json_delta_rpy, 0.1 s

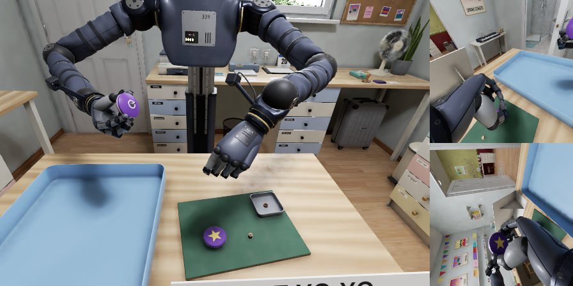R 575 -131 306, 25 83 50, 82 8 -56, 48, tips 15 18 124, 22 82 128, 7 80 125, -10 43 56, -22 42 51. L 645 59 187, -11 -44 -89, -90 42 -9, 0, tips 18 -33 107, 20 -53 107, 7 -45 63, -10 -41 56, -22 -41 52. Base. Camera 1038 57 504, -85 2 -52, 0 100 4

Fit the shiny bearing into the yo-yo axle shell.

{"right": {"grip": 0.35}, "left": {"position": {"x": -5.9, "y": -15.9, "z": 18.8}, "rotation": {"roll": -3.9, "pitch": 0.9, "yaw": -0.8}}}
